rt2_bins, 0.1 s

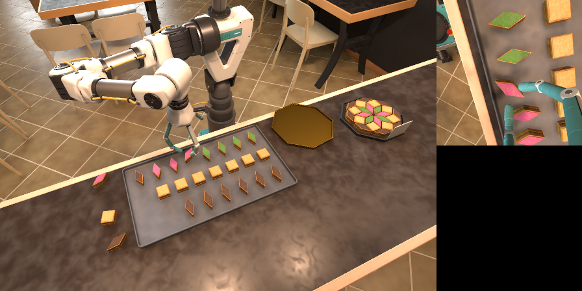R 399 -324 50, 0 0 -100, 71 -71 0, 112, tips 0 -138 177, 21 12 199, -21 12 199. Base. Camera 950 -452 721, -59 26 -77, 44 90 -4

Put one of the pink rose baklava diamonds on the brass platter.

0 127 128 122 128 128 128 92 128 128 128 128 128 128 128 128 128 128 128 128
